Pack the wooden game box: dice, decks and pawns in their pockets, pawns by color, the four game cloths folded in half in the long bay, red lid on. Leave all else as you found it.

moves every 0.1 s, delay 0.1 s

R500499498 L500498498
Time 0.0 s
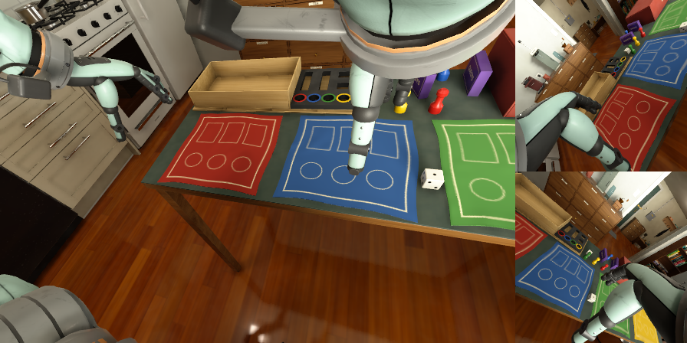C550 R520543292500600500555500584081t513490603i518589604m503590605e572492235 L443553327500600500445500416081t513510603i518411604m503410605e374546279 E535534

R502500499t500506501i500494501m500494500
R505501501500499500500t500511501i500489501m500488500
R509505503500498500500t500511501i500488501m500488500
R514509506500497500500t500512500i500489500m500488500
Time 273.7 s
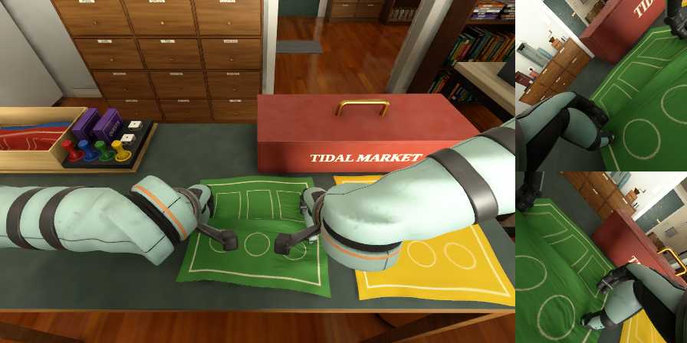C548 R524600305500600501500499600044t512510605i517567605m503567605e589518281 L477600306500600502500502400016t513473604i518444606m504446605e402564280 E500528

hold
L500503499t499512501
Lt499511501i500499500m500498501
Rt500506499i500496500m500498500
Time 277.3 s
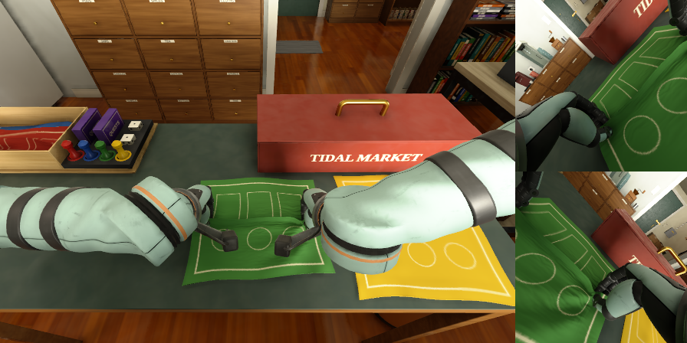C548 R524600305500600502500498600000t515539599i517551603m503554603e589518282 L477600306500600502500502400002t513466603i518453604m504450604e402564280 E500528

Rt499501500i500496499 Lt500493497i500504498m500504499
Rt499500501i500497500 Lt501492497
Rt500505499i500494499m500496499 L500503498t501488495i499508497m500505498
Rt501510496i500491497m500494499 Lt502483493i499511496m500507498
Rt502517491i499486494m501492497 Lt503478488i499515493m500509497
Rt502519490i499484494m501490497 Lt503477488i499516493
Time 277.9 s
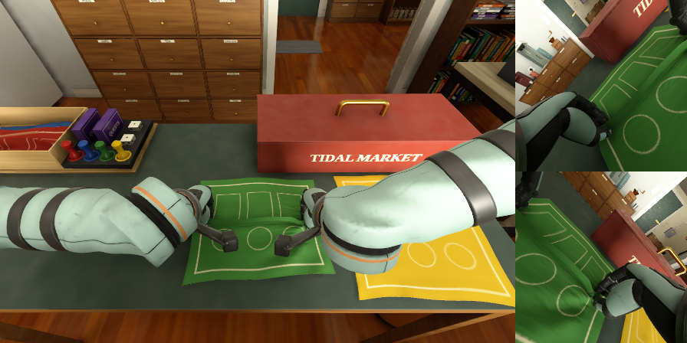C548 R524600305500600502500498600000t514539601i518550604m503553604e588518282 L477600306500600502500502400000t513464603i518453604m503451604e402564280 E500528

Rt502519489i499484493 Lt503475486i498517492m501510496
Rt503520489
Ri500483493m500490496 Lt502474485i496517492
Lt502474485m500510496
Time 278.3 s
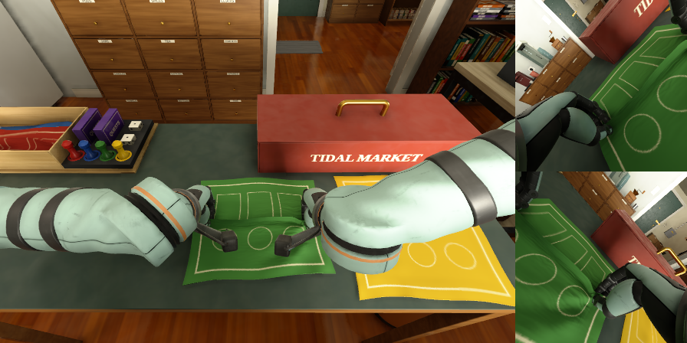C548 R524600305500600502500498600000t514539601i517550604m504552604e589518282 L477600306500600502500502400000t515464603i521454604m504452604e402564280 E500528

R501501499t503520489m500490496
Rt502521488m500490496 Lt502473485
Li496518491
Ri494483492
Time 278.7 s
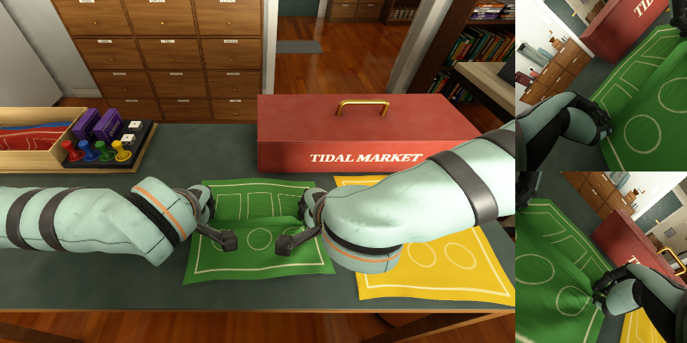C548 R525600305500600502500498600000t516539601i522549604m503550604e589518281 L477600306500600502500502400000t515465603i520454604m503453604e402564280 E500528

hold
Ri496482492
Ri501481492 Lm501510495
hold
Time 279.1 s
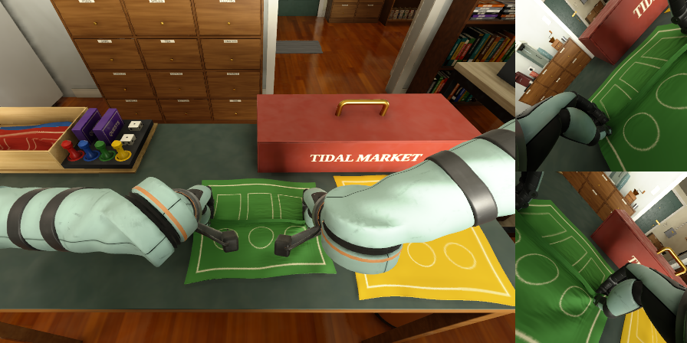C548 R524600305500600502500498600000t512540600i514551604m503549604e589518282 L477600306501600502500502400000t513464603i518453605m503453604e402564280 E500528

Rm501491496
Rt503521488 Lt504473484
R499502499
hold
hold
Li499519490
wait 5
R499500499 L500501499
R499498499 L500499499
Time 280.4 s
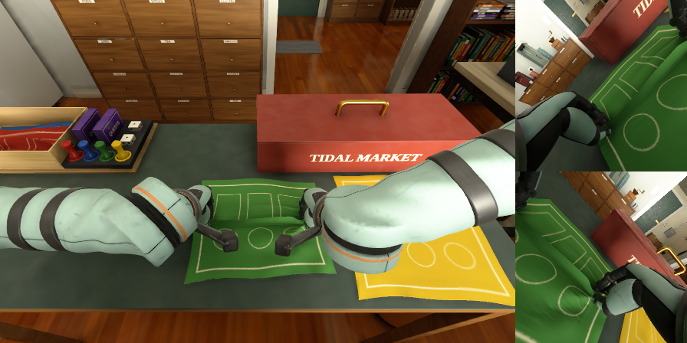C548 R524600305500600502501498600000t515540601i521550605m504549604e588518282 L477600306500600502500502400000t513464603i517454604m504453604e402564280 E500528

R499495500499500500500i496481491m500491496 L499495499
R499490500 L500490499499500500500
R500487500i497480491 L500486499
R501486500 L500485499
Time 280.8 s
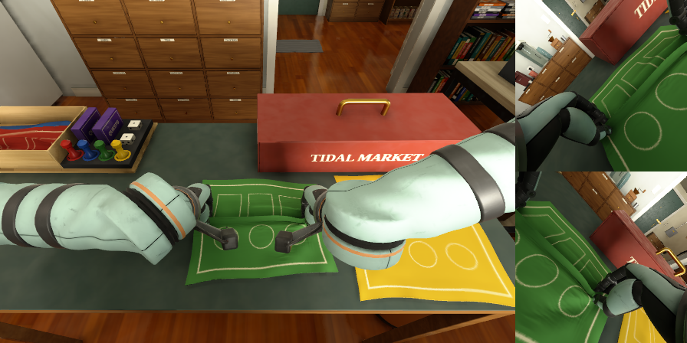C548 R524598304500600501501499600000t513541600i517551605m503548604e589517280 L477598306500600501500501400000t513464603i517454604m504454604e402562280 E500528

R500485501499500500500 L500485500499500501500
R500485501 L500485501
R500486501 L501484501
R500486502 L501485501
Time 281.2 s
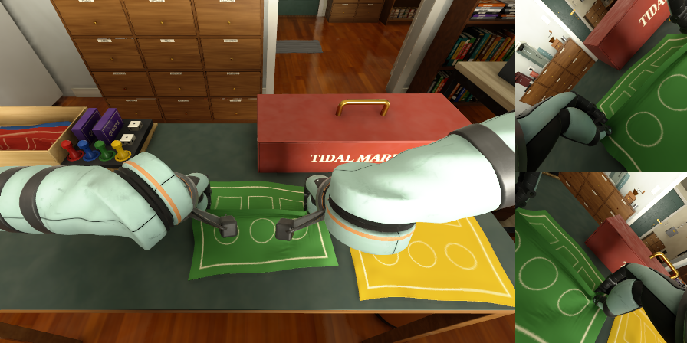C548 R524592305500600500500500600000t512541600i515551605m503548604e591514278 L477592306500600500500500400000t513464603i517454604m504454604e403556281 E500528

R501486503 L500485501499500500500
R500486504 L500485502
R500486505 L500485504
R500487505 L500486505
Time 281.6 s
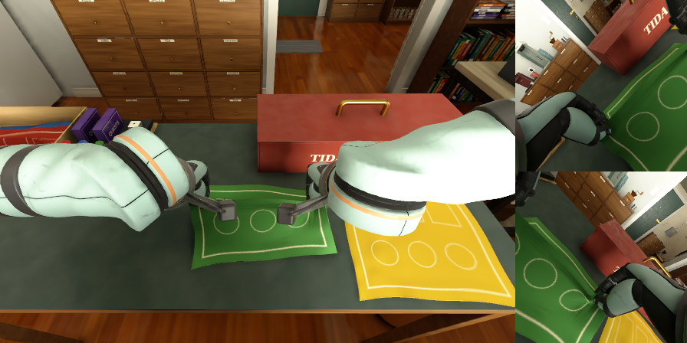C548 R524586307500600500501500600000t512541600i515551605m503548604e592511275 L477586307500600499500499400000t513464603i517454604m504454604e403551282 E500528

R500487506 L500487505
R500487506 L500486506
R500487506 L501486506
R500487506 L501486506e503500502
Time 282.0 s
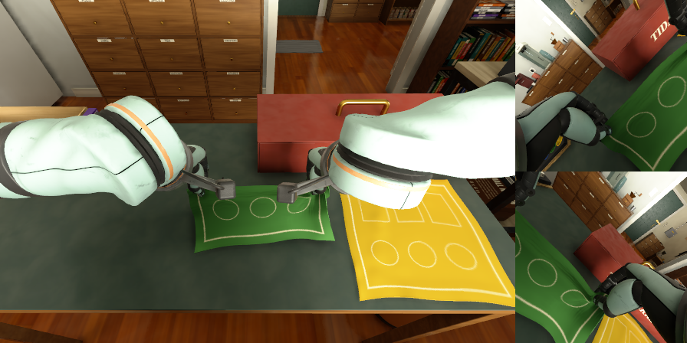C548 R524581310500600500501500600000t512541600i515551605m503548604e593509274 L477580310500600499500499400000t513464603i517454604m504454604e403548282 E500528

R500487506 L500486505
R500487507 L500487505
R500487506 L500487506
R500488506 L501487506
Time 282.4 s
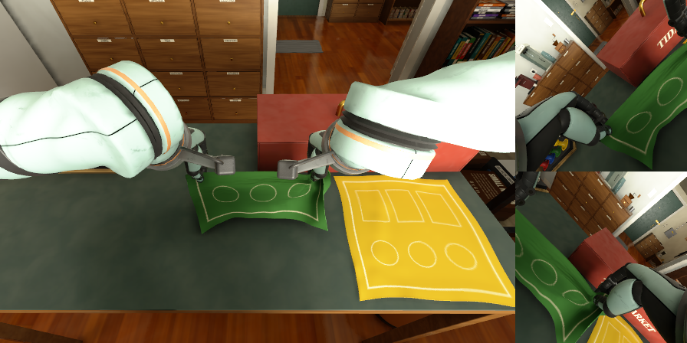C548 R524576313500600500500500600000t512541600i515551605m503548604e593507272 L477575313500600499500499400000t513464603i517454604m504454604e404545283 E500528

R500489505 L501487505
R501490505 L500489504
R501492503 L500492502
R500495501 L500494501
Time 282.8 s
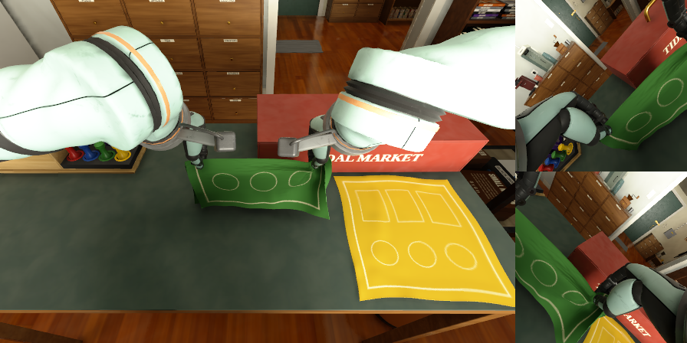C548 R524571316500600500501500600000t512541600i515551605m503548604e593506271 L477570316500600499500499400000t513464603i517454604m504454604e405543283 E500528

R500497500
hold
hold
hold
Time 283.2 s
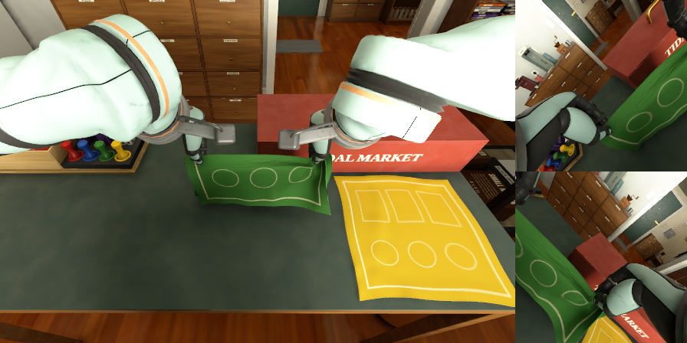C548 R524570316500600500501500600000t512541600i515551605m503548604e594506271 L477569316500600499500499400000t513464603i517454604m504454604e405542283 E500528

hold
hold
R499499498 L499499498
hold
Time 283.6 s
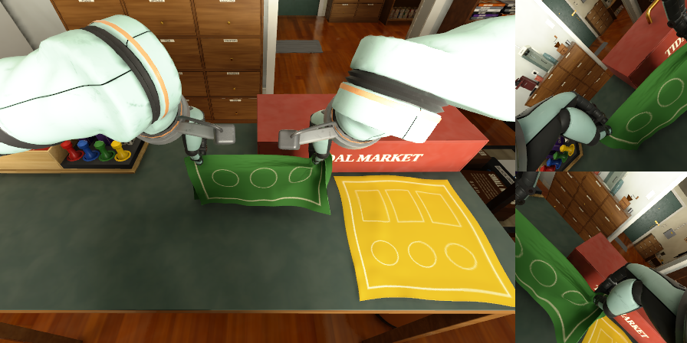C548 R524570316500600500501500600000t512541600i515551605m503548604e594506271 L477569316500600499500499400000t513464603i517454604m504454604e405542283 E500528

hold
hold
hold
hold
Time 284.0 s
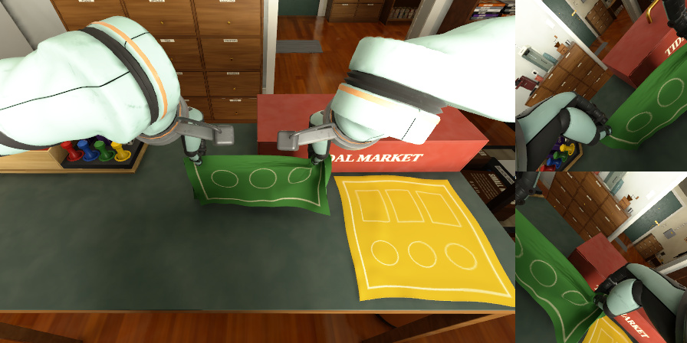C548 R524570316500600500501500600000t512541600i515551605m503548604e593506271 L477569316500600499500499400000t513464603i517454604m504454604e405542283 E500528

B500503500
B500510500
B500517500
B500524500
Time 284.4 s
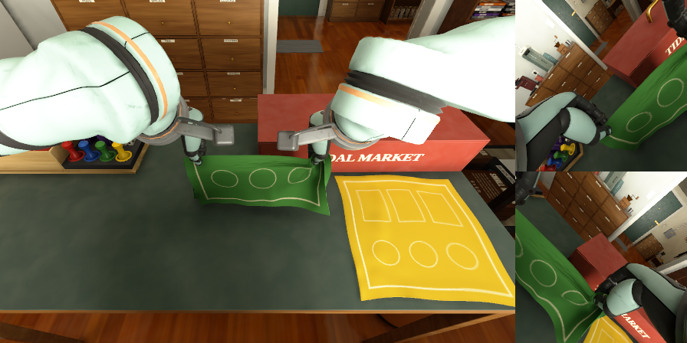C548 R524570316499600500501500600000t512541600i515551605m503548604e592506271 L477569316499600499500499400000t513464603i517454604m504454604e404542283 E500528

B500532500
B500539500
B500544500
B500549500
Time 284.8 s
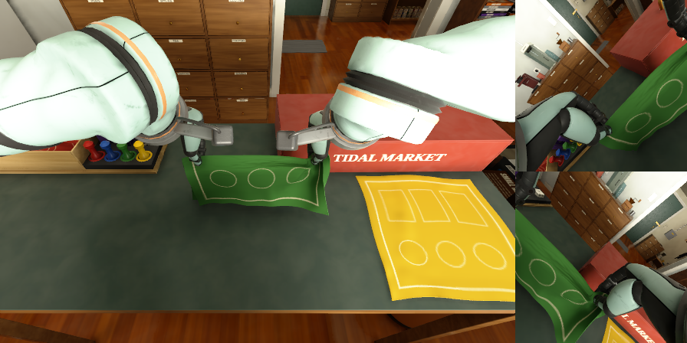C548 R524570316500600500501500600000t512541600i515551605m503548604e592506271 L477569316499600499500499400000t513464603i517454604m504454604e404542283 E500528

B500555500
B500560500
B500563501
B501567501
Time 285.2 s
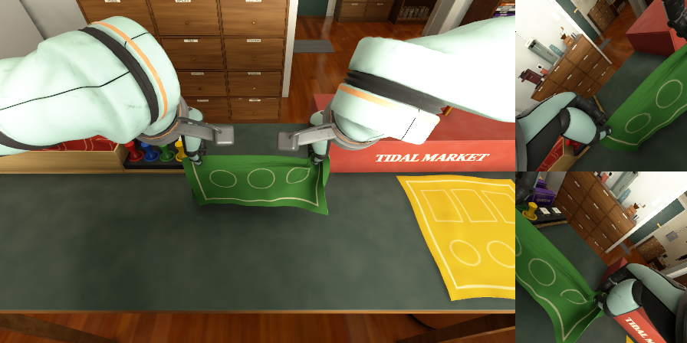C548 R524570316500600500501500600000t512541600i515551605m503548604e593506271 L477569316499600499500499400000t513464603i517454604m504454604e404542283 E500528

B501569500
B500570500
B500571500
B500571500
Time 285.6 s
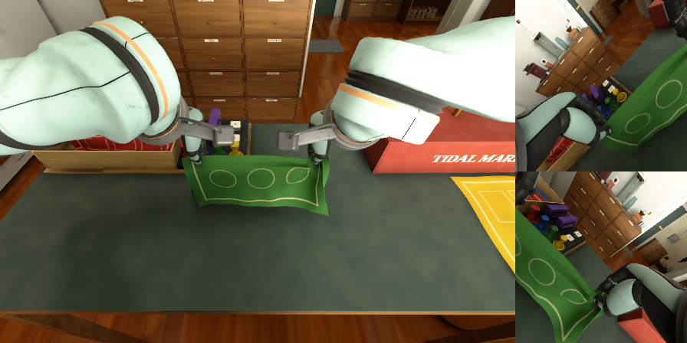C548 R524570316500600500501500600000t512541600i515551605m503548604e593506271 L477569316500600499500499400000t513464603i517454604m504454604e405542283 E500528

B500571500
B500568501
B500566501
B500563500
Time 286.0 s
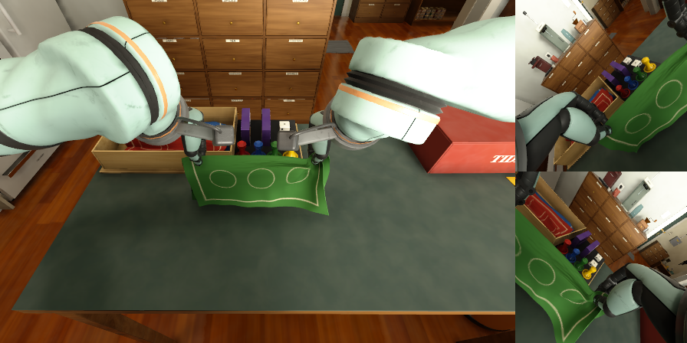C548 R524570316500600500501500600000t512541600i515551605m503548604e594506271 L477569316500600499500499400000t513464603i517454604m504454604e405542283 E500528

B501560500
B501555500
B500550500
B500544500
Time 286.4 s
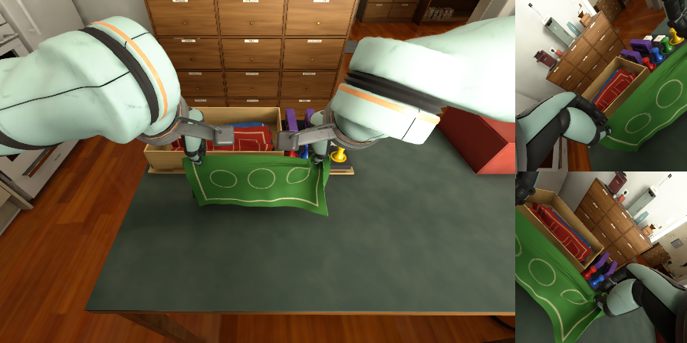C548 R524570316500600500501500600000t512541600i515551605m503548604e594506271 L477569316500600499500499400000t513464603i517454604m504454604e406542283 E500528

B500538500
B500531500
B500524500
B500517500
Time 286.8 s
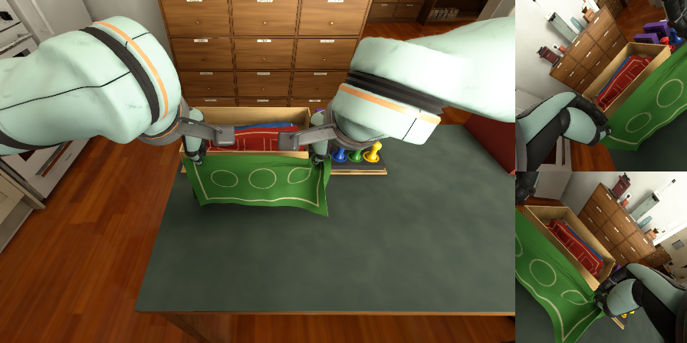C548 R524570316500600500501500600000t512541600i515551605m503548604e594506271 L477569316500600499500499400000t513464603i517454604m504454604e406542283 E500528

B500510500
L502498499
hold
R502499499
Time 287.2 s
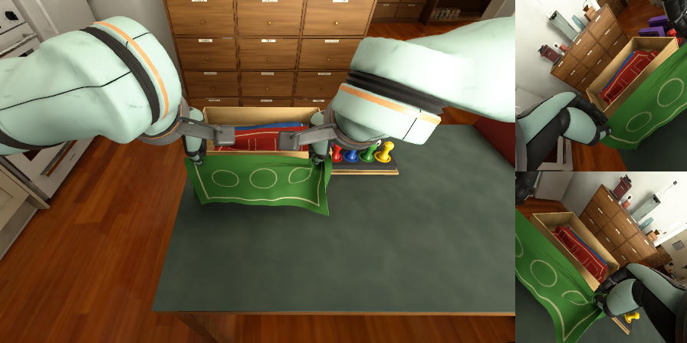C548 R524570316500600500501500600000t512541600i515551605m503548604e594506271 L477569316500600499500499400000t513464603i517454604m504454604e406542283 E500528

hold
hold
hold
hold
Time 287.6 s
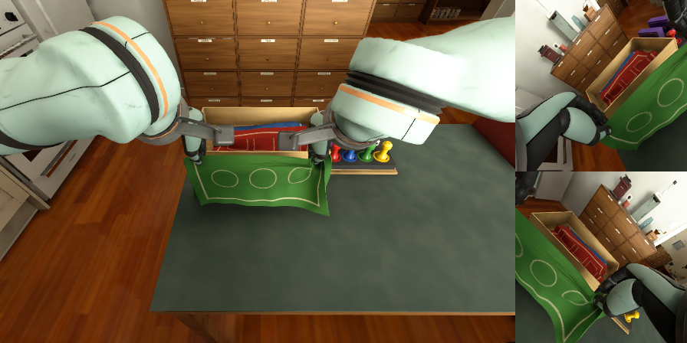C548 R524570316500600500501500600000t512541600i515551605m503548604e593506271 L477569316500600499500499400000t513464603i517454604m504454604e405542283 E500528

hold
hold
hold
hold
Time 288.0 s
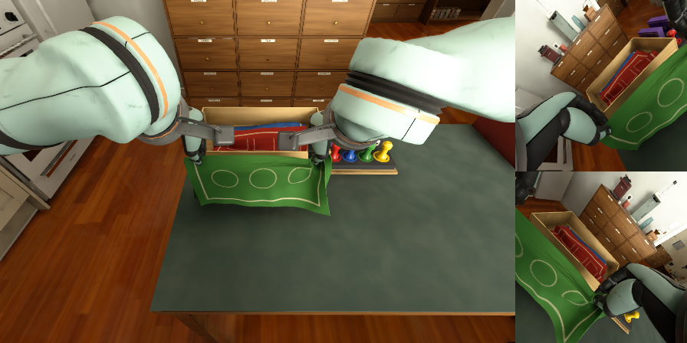C548 R524570316500600500501500600000t512541600i515551605m503548604e593506271 L477569316500600499500499400000t513464603i517454604m504454604e405542283 E500528

hold
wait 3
R500498500 L500498500
R500499502 L500498502
R500499505501500500500 L500499506501500500500
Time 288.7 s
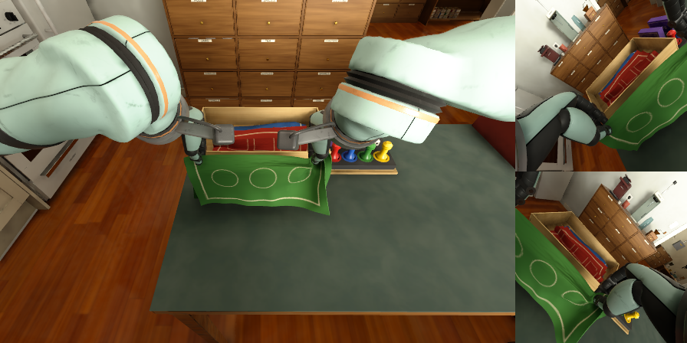C548 R524570317500600500501500600000t512541600i515551605m503548604e593506271 L477569317500600499500499400000t513464603i517454604m504454604e405542283 E500528

R500499508 L500499509
R501499511501500500500 L500498511501500500500
R501499512 L500498512502500500500
R500499512502500500500 L501499512
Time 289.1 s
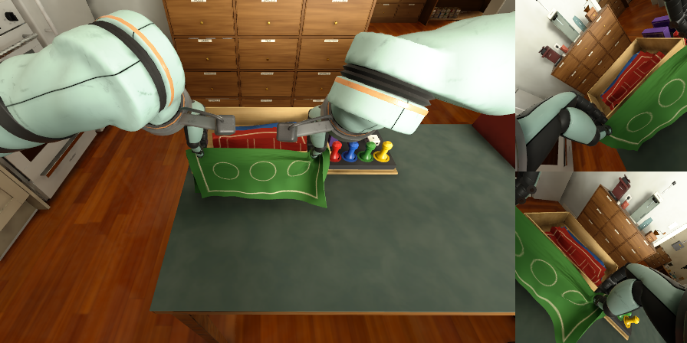C548 R524571321500600501501499600000t512541600i515551605m503548604e593507272 L477569321500600500500500400000t513464603i517454604m504453604e406544284 E500528

R500499512 L500499513
R500499513 L500499513502500500500
R500499512501500500500 L500498513
R500499512502500500500 L500498513502500499500
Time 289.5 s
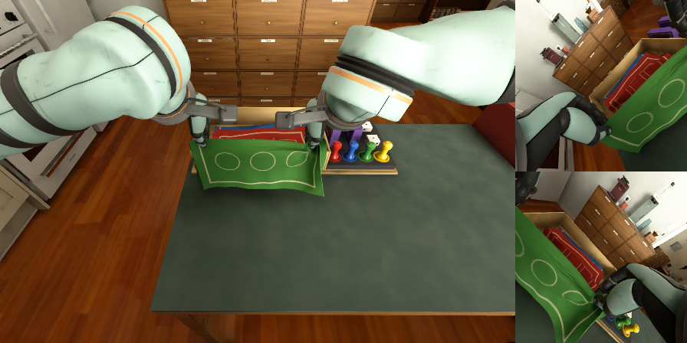C548 R524571327500600502501498600000t512541600i515551605m503548604e591508274 L477569328499600502500502400000t513464603i517454604m504453604e407546284 E500528

R500499512502500500500 L500499513
R500499512 L500499513502500500500
R501499513501500500500 L500498513e507511503
R501499513502500500500 L501498513502500500500
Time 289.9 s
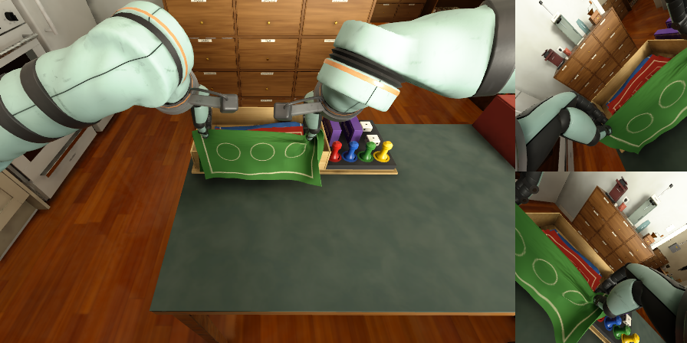C548 R524571333500600504501496600000t512541600i515551605m503548604e590509276 L477569334500600504500504400000t513464603i517454604m504453604e409549285 E500528

R500499512 L500499513
R500499511502500500500 L500499513502500500500
R500499512 L500499513
R500500512502500500500 L500499512502500500500
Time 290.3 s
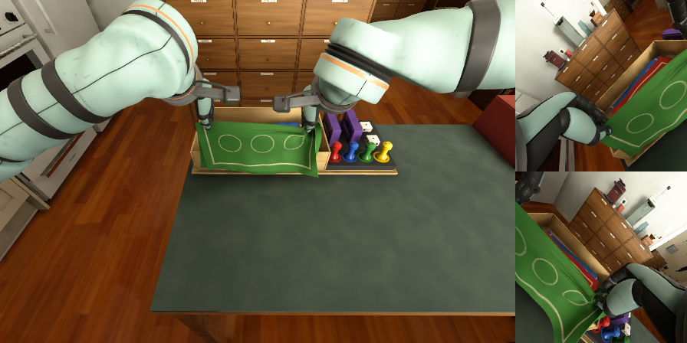C548 R524572339500600506501494600000t512541600i515551605m503548604e589511277 L477570341500600506500506400000t513464603i517454604m504453604e412552287 E500528

R500500512502500500500 L501500512503501500500
R500501512502500500500 L500502512503500500500
R500502511503500500500 L500503512503500500500
R501503511503500500500 L500503512503500500500
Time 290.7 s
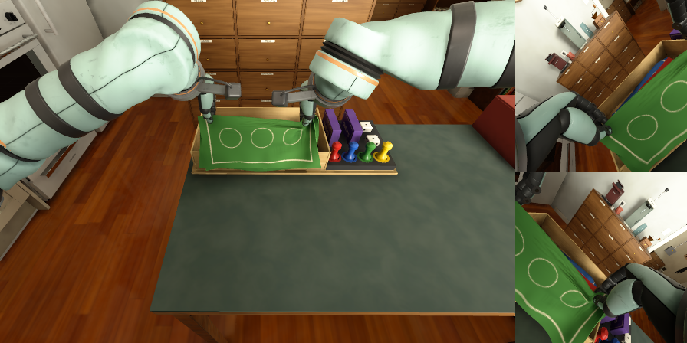C548 R524573345500600508501492600000t512541600i515551605m503548604e587512279 L477571347500600509500509400000t513464603i517454604m504453604e414554287 E500528

R501503511503500500500 L500504512503500500500
R500503511503500500500 L500504511503500500500
R500505510503500500500 L500505510503500500500
R500506510503500500500 L500507510503500500500
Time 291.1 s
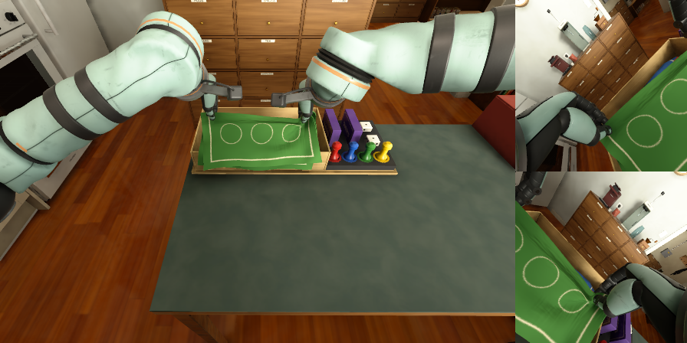C548 R524575350500599512501488599000t512541600i515551605m503548604e585515281 L477573353500599513500513401000t513464603i517454604m504454604e415556288 E500528

R500506509503499500500 L500508510503500500500
R500507509503500500500 L500508509503500500500
R500508508503500500500 L500508508503500500500
R501508508503500500500 L500509508503500499500
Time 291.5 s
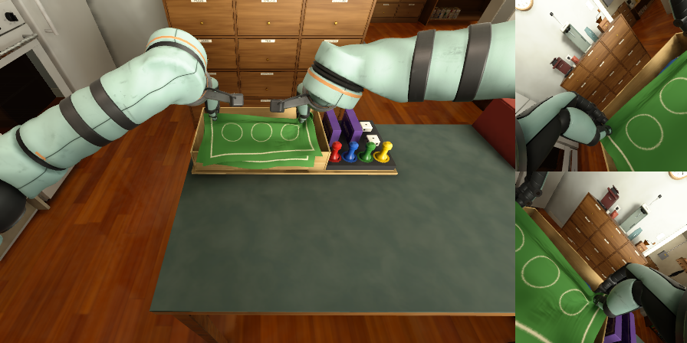C548 R524578355500599516500484599000t512541600i515551605m503548604e584518283 L477577357500599517500517401000t513464603i517454604m504454604e417559288 E500528

R501509507503500500500 L500509508503500500500
R500509507503500500500 L500510507503500500500
R500509507503500500500 L500510507503500500500
R500509507503500500500 L500510507503500500500
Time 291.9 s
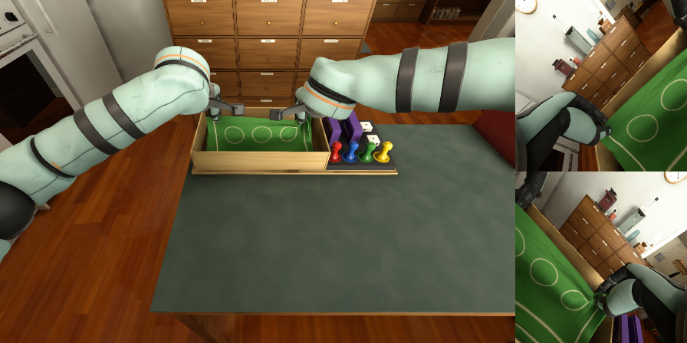C548 R524583359500598520500480598000t512541600i515551605m503548604e583521285 L477582362500598521500521402000t513464603i517454604m504454604e417562287 E500528

R500509506503500500500 L500510507503500500500
R500510506503500500500 L500510506503500500500
R500510506503500500500 L500510506503500500500
R501509507 L500510507
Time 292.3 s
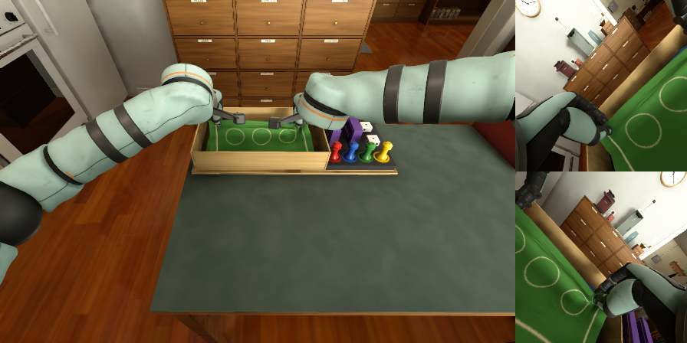C548 R524588362500597524500476597000t512541600i515551605m503548604e581525286 L477587365500597525500525403000t514464603i517454604m504454604e418565287 E500528

R501508507502500500500 L500510507
R500507507 L500508507
R500506506 L500506506501500500500
R500503504 L500503504
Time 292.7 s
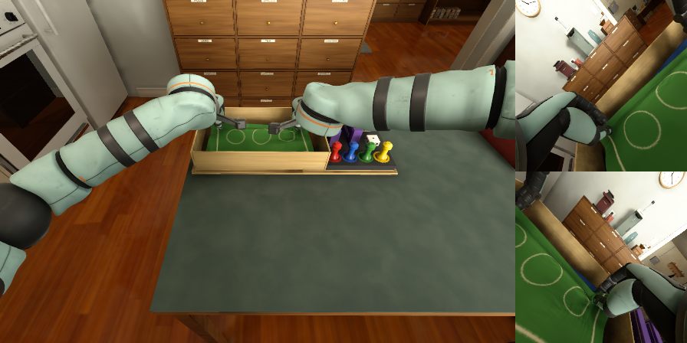C548 R524592366501597526500474597000t512541600i515551605m503548604e580529288 L477592369500597526500526403000t514464603i517454604m504454604e420567287 E500528

R500501502 L500501502
L500500500
hold
hold
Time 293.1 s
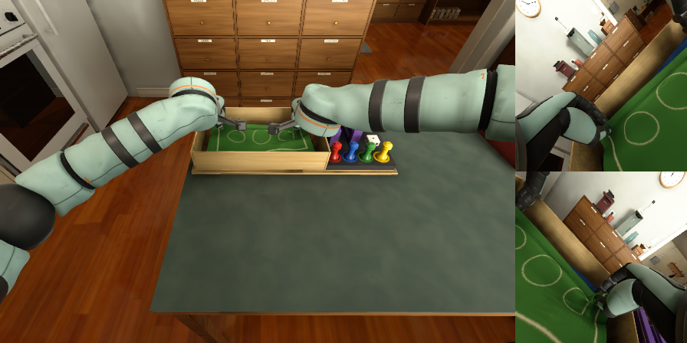C548 R524593367500596526500474596000t512541600i515551605m503548604e579530288 L477593370500597526500526403000t514464603i517454604m504454604e421568287 E500528

hold
Rt504517491i502482492m501493497 Lt503476487i499516493m500508497
Rt503503498i502492497m501500499 Lt501489495i500506497m500501499
Rt500486503i500504500m500508501 Lt499506501i500495501m500494501
Rt498479504i497509501m500511501 Lt498512501i499490501m500492501
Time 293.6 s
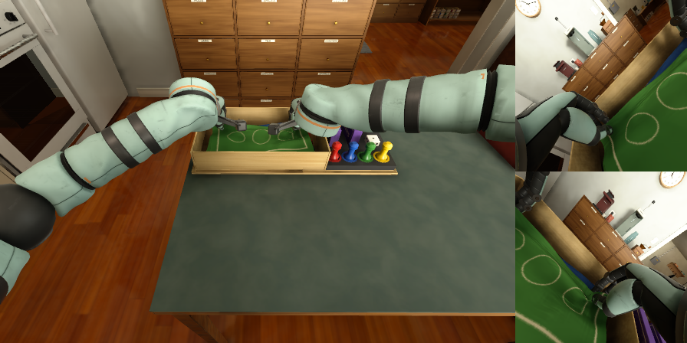C548 R524593367500596526500474596000t514540601i520550605m504549604e579530288 L477593370500597526500526403000t515465603i519454604m503452605e421568287 E500528

Rt499478504i498510501m500510501 Lt498513501i499490501m500492500
Rt500487501i499506500m500505500 Lt499509501i500494501m500495500
Rt500496500m500501500 Lm500498500
Lt500501500
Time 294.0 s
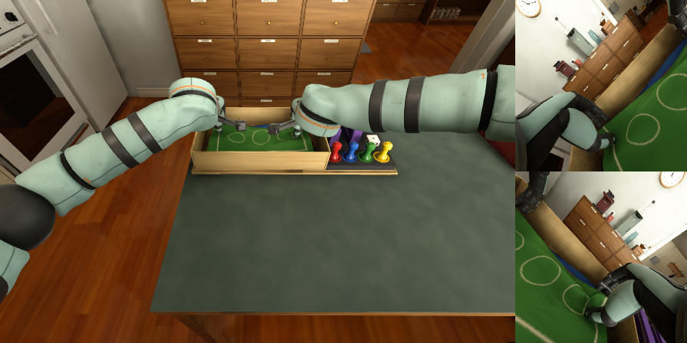C548 R524593367500596526500474596028t513519604i517559605m503559605e579530288 L477593370500597526500526403020t513477604i518444606m503444605e421568287 E500528

hold
Lt500499500m500501500
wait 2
R500497499499500500500 L500496498
R500495498 L500494498499500500500
R500491498499500501500 L500491498498500500500
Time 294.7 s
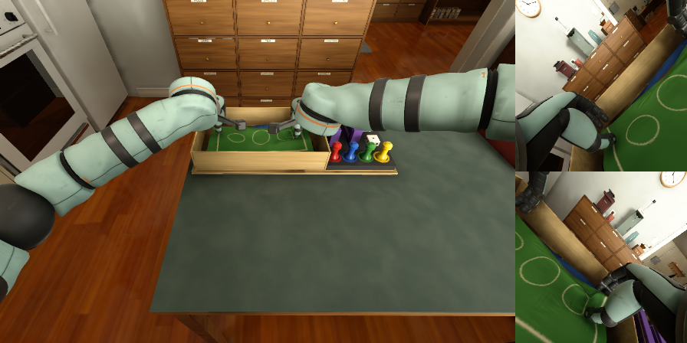C548 R524593367501597526500474597027t513519604i517559605m503559605e579530288 L477593370500597526500526403019t513476604i518444606m503445605e421568287 E500528

R501487498498500501500 L501487497498500500500
R501485498498500500500 L501484496498500500500
R501483497498500500500 L500483495497500500500
R501483496497500500500 L500483494497500500500
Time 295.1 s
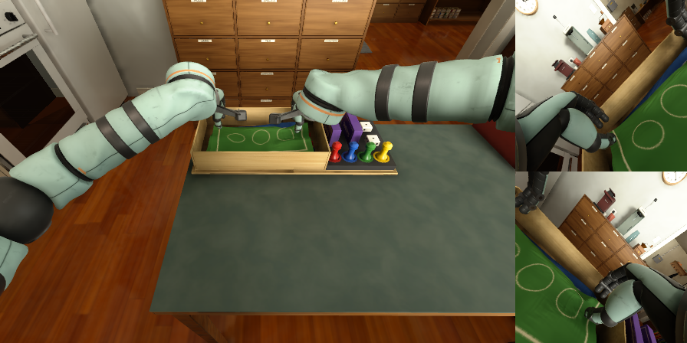C548 R524588367500597523500477597027t513519604i517559605m503559605e579528288 L478588369500597523500523403019t513476604i518444606m503445605e421565288 E500528

R500483495497500500500 L500484493497500500500
R500484493497500500500 L500484491496500500500
R500485491496500500500 L500485490496500500500
R500486490495500500500 L500486490496500500500
